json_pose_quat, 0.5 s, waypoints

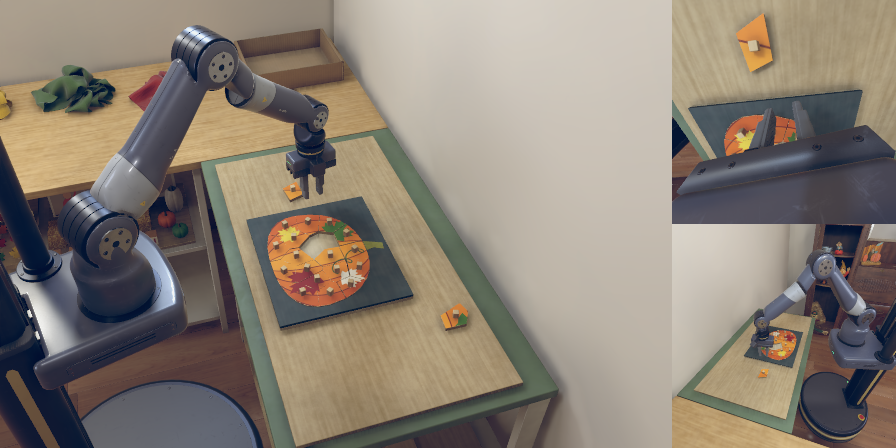R 573 120 878, 0 0 -100, 100 -6 0, 27. Base. Camera -31 -985 1915, 38 63 -67, 85 -52 0
{"arm": {"position": [0.573, 0.120, 0.878], "rotation": [0.003, 0.728, 0.685, 0.000], "gripper": 0.027}, "base": [0.000, 0.000, 0.000]}

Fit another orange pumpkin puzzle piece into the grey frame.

{"arm": {"position": [0.564, 0.205, 0.863], "rotation": [0.002, 0.788, 0.616, 0.002]}}
